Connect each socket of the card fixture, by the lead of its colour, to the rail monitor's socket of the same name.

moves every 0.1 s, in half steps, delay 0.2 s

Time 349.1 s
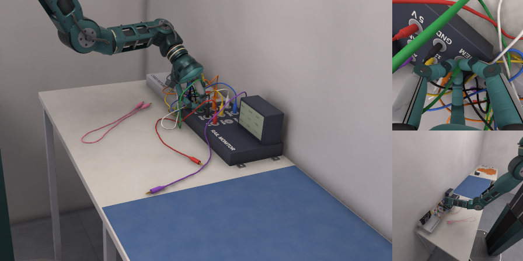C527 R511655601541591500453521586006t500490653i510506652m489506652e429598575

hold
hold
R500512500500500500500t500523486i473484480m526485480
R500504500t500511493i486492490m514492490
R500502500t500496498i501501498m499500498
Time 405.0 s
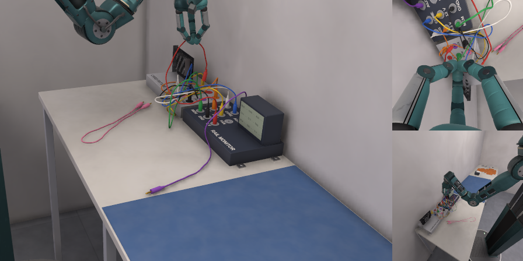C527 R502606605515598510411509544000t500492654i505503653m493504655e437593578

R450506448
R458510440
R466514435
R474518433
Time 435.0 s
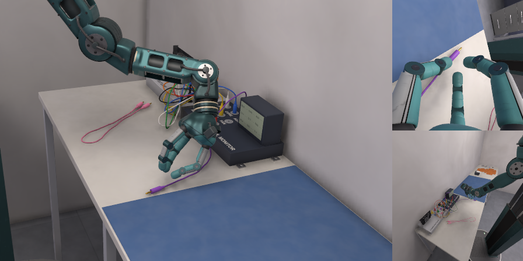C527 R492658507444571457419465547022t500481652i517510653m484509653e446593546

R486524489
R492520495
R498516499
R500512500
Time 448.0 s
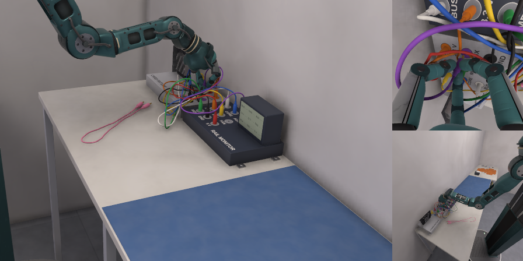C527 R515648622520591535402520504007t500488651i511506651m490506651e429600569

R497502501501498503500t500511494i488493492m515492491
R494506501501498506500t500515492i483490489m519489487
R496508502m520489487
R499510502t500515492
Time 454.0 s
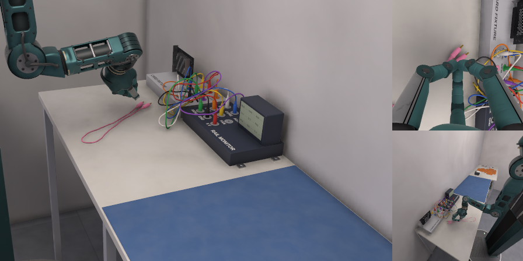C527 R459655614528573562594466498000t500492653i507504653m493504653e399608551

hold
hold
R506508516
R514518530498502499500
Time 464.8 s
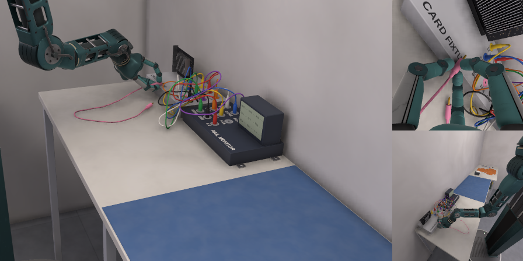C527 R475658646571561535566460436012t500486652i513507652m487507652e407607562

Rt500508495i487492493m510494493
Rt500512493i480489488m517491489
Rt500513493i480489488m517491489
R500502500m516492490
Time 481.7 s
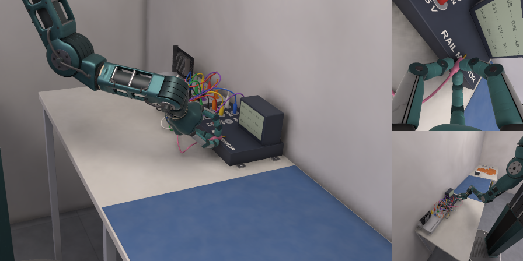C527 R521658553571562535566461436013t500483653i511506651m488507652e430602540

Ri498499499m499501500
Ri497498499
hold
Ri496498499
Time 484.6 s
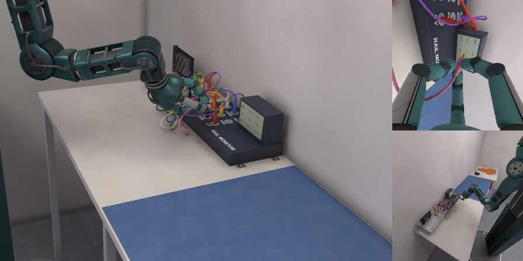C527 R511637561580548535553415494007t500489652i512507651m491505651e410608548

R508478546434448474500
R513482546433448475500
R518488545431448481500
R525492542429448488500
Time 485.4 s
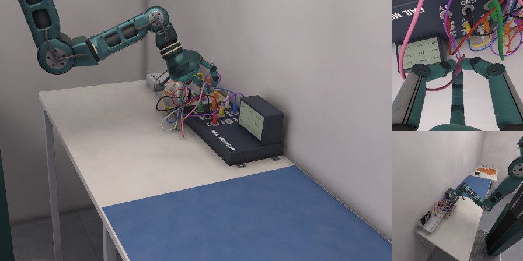C527 R519632580563569536494458591007t500489652i512507651m491505651e421605557

R552508534425462516500
R551520528428468523500
R537540517448478521500
R519558508470488516500
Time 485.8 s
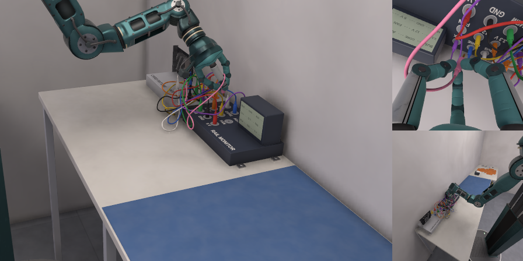C527 R528633586550586513469504595007t500489652i512507651m491505651e433599566

R504564500487496508500
R499552497496500502500
R503532488
R509514479
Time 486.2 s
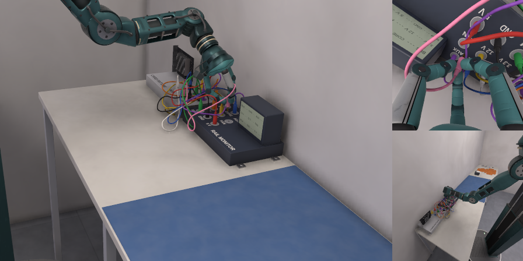C527 R531645588540592498460520590007t500489652i512507651m491505651e443592574

R508504484
hold
hold
hold
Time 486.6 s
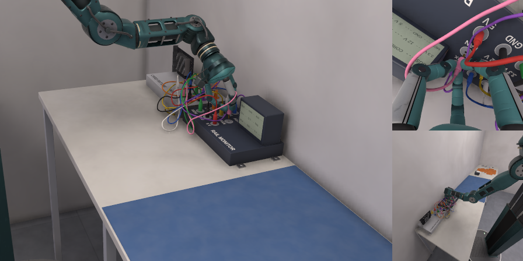C527 R533648585540591498460520590007t500489652i512507651m491505651e444591573

R504504498503498502500t500520488i476486483m525486482
R507508497505496503500t500522486i474485480m527484479
R507510497i473485480
R503510499502500501500
R496506502t500517490i479488486m521488485
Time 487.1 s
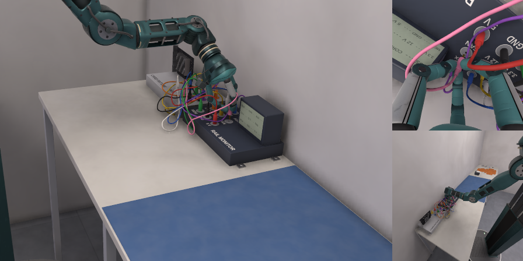C527 R533649585539592500459517589006t500490651i512507651m491505651e444591572

R495502504t500515492i481489488m519489487
hold
hold
R500502500
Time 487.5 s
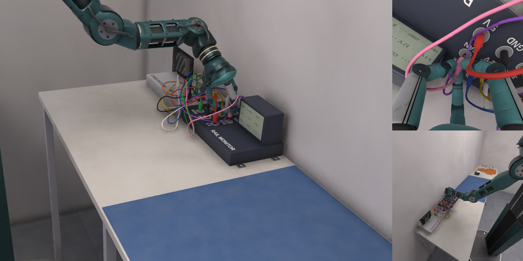C527 R533650585539592501459517590006t500490652i512507651m491505651e444591572

R500506500
R500508500
R500508500
R500512500t500518489i478487485m522487484
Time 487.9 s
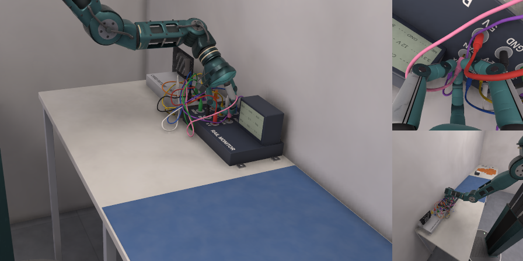C527 R533651585539592501459517590006t500490652i512507651m491505651e444591572

R502512501t500516491i481489487m519489486
R500514500t500518490i478487485m522487484
R501518498t500520488i476486483m525486482
R503516499t500522486i473484480m527484479
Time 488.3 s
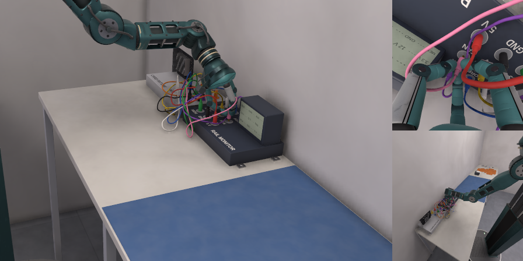C527 R533653585539592501459517590006t500490651i512507651m491505651e445591572

R500518500
R500520500
R501524498
R501528498
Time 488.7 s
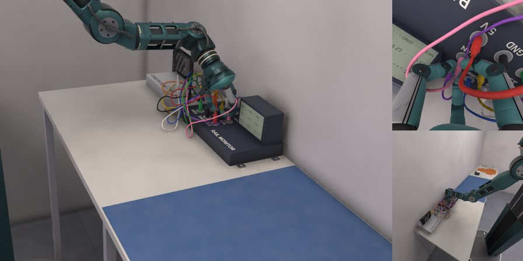C527 R533653585539592501459517590006t500490651i512507651m491505651e445590573

R501530498
R501528498
R500530500
hold
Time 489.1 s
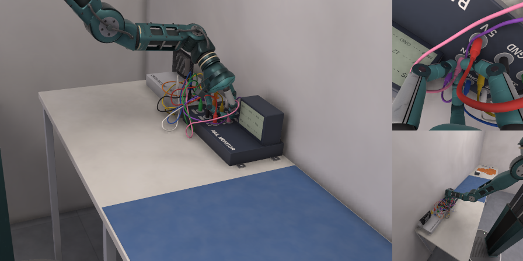C527 R533655585539592501459517590006t500490651i512507651m491505651e446590573

hold
R500516500500500500500i474485481m527485479
R498504499t500515491i480489487m519489486
R498502499t500501497i494496496m505497496
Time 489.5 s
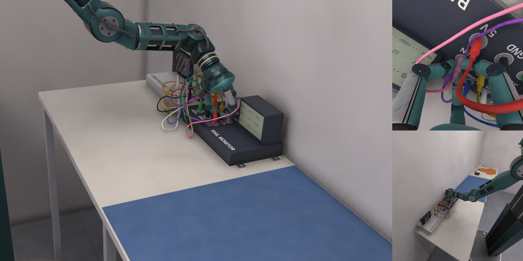C527 R533655585540592501459517590006t500490651i512507651m491505651e445590573

Rt500492501i503502501m493504501
R496496500t500491502i505503502m492505502
R493490500t500491502i506503502m492505502
R496478500t500496500i504502501m494504501
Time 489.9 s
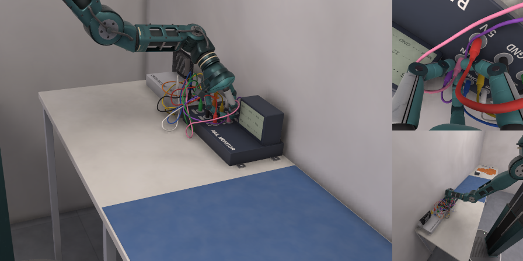C527 R533655585539592501459517590013t500485651i513508651m488507651e444591572

R497466501t500499500i501501501
R496446502t500501500m499500500
R492430502i499500500m502499500
R487408501t500501500
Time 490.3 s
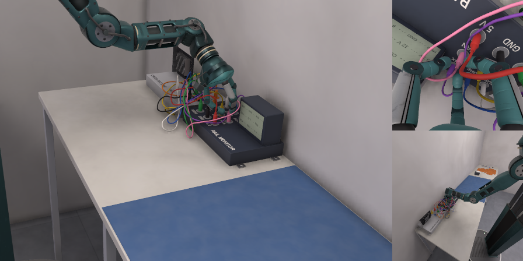C527 R532649585540592501459517590025t500479652i518510653m481511653e442592572

R478398500
R452406493
R420428484
R397456479
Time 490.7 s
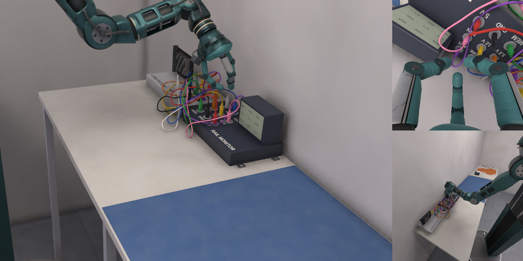C527 R528629585540592501459517590023t500480652i517510653m483510653e441594571

R389480476
R401492476
R420496479
R442500486
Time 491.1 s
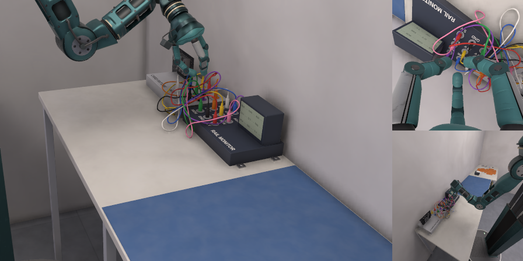C527 R504620580540591501459517590023t500480652i517510653m483510653e424603566

R461502491
R479500496
hold
hold
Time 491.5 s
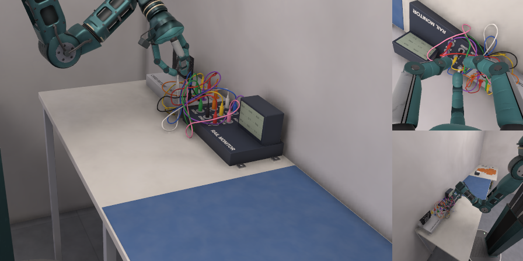C527 R495620578540592501459517590023t500480652i517510653m483510653e418605563

hold
hold
hold
hold
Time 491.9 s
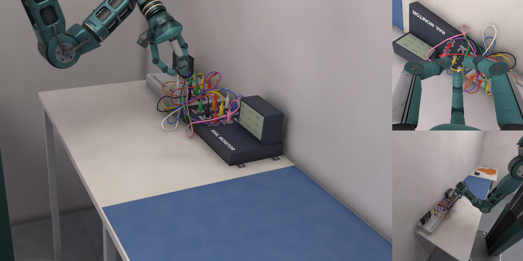C527 R495620578540592501459517590023t500480652i517510653m483510653e418605563

hold
hold
hold
hold
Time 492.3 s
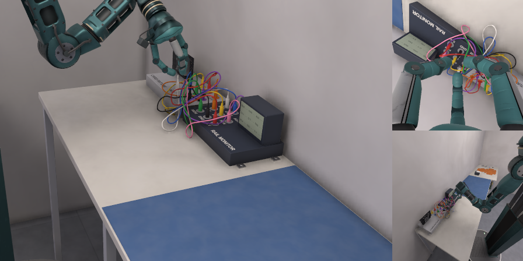C527 R495620578540592501459517590023t500480652i517510653m483510653e418605563

hold
hold
hold
hold
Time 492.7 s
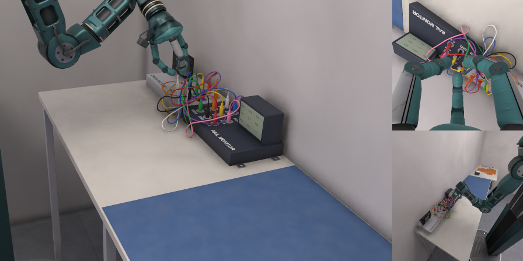C527 R495620578540592501459517590023t500480652i517510653m483510653e418605563

done
